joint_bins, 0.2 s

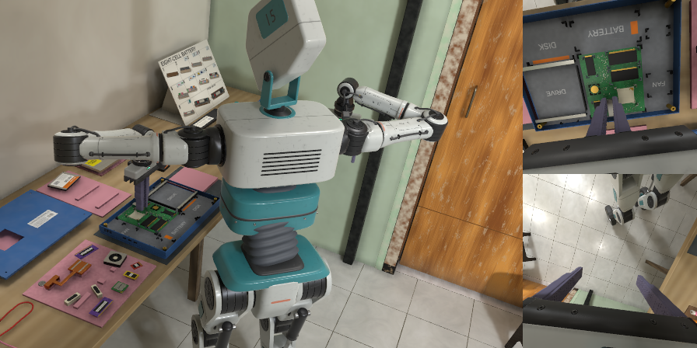R joints 99 88 -89 133 -83 97 -102, 304 -355 175, 0 0 -100, 54 84 0, 128. L joints 82 82 -103 131 -105 75 -83, 306 334 35, 0 0 -100, -72 69 0, 13. Torso joints 365. Base. Camera -1197 576 1094, 79 -34 -51, -33 -94 12

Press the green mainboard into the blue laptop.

128 128 128 128 128 128 128 255 128 128 128 128 128 128 128 56 128 128 128 128
